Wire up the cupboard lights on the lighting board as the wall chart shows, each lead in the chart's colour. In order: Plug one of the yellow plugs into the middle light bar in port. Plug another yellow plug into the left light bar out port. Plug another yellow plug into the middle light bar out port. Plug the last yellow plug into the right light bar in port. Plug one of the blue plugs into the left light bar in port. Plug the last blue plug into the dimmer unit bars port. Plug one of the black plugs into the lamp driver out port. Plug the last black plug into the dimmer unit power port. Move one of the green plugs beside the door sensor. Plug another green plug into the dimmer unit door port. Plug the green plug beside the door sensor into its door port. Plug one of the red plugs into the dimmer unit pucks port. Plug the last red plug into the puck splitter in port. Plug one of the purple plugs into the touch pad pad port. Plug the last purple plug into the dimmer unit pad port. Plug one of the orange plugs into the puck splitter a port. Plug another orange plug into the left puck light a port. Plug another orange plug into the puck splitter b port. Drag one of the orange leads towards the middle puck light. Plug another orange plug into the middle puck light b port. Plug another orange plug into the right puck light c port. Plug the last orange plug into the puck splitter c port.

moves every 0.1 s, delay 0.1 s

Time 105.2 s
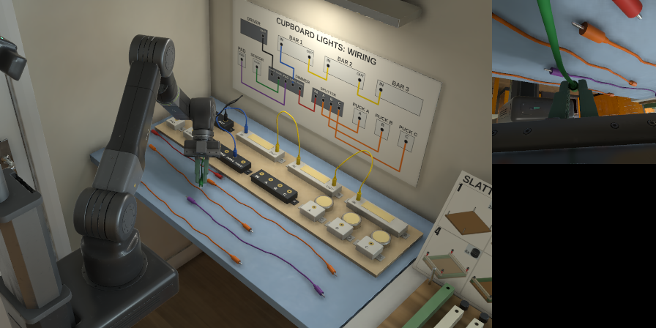C538 R469793608498570429600499497012e442682600

R491444515508500500500
R491443522511500500500
R491445527513500500500
R491447532515500500500
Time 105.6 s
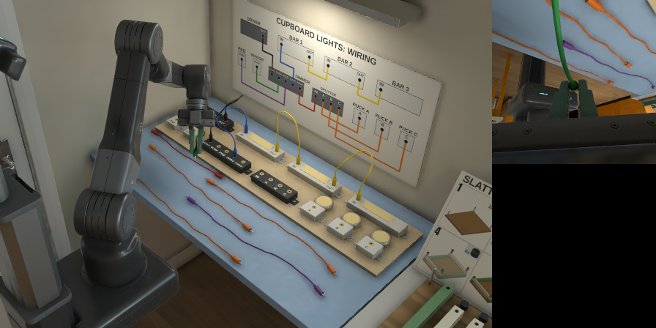C538 R465770616498579439600500497012e437667588

R492448535517500500500
R492450537517500500500
R493451539517500499500
R492452541516500499500
